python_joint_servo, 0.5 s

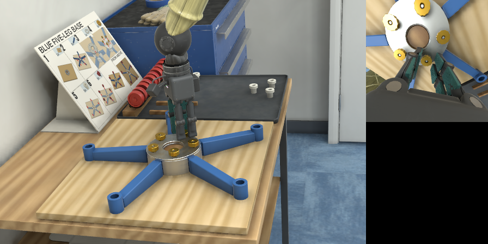R joints 135 -15 -1 106 22 -31 143, 720 -117 90, -1 0 -100, 46 -89 0, 31. Torso joints 624. Base. Camera 481 1058 657, 18 -89 -42, -98 -15 -10
arm.servo_j([2.352, -0.266, -0.013, 1.843, 0.390, -0.533, 2.499])
arm.gripper.move(0.031)
torso.move(0.624)
base.move(0.000, 0.000, 0.000)

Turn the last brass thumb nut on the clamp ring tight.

arm.servo_j([2.350, -0.150, 0.081, 1.842, 0.088, -0.501, 2.019])
torso.move(0.625)
